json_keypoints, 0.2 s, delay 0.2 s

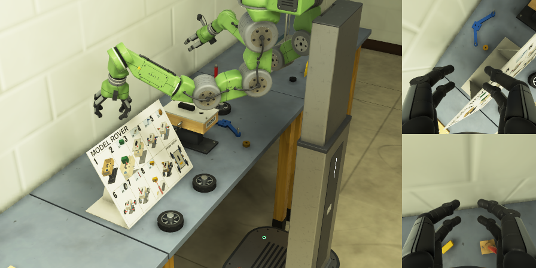R 649 -318 258, 76 -9 -65, -12 -99 0, 32, tips 18 -24 146, 18 24 147, -18 25 147, -18 -24 146. L 517 445 311, 34 -10 -94, -76 -61 -21, 55, tips 18 36 146, 18 -36 146, -18 -36 146, -18 36 146. Base. Camera -632 1773 1293, 43 -73 -53, -86 -51 0
{"right": {"points": [558.3, -307.7, 335.5, 652.4, -292.7, 258.0, 646.4, -344.1, 258.1], "thumb": [18.4, -23.8, 146.5], "index": [18.4, 23.9, 146.6], "middle": [-18.4, 24.6, 147.0], "ring": [-18.4, -24.1, 146.4]}, "left": {"points": [476.5, 456.2, 423.9, 487.9, 421.7, 303.5, 545.5, 467.8, 319.3], "thumb": [18.4, 35.8, 146.3], "index": [18.4, -35.7, 146.2], "middle": [-18.4, -36.1, 146.2], "ring": [-18.4, 35.7, 146.0]}, "base": [0.0, 0.0, 0.000]}

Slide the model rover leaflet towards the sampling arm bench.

{"right": {"points": [557.1, -308.8, 335.7, 651.2, -293.8, 258.4, 645.2, -345.1, 258.4], "index": [18.4, 24.7, 146.5], "middle": [-18.4, 25.1, 146.8], "ring": [-18.4, -25.2, 146.7]}, "left": {"points": [470.9, 448.4, 428.0, 472.1, 420.4, 305.4, 535.5, 458.1, 320.5], "thumb": [18.4, 35.5, 146.3], "index": [18.4, -35.9, 146.2], "middle": [-18.4, -36.4, 146.2], "ring": [-18.4, 36.0, 146.1]}, "base": [-0.1, -0.1, 0.000]}
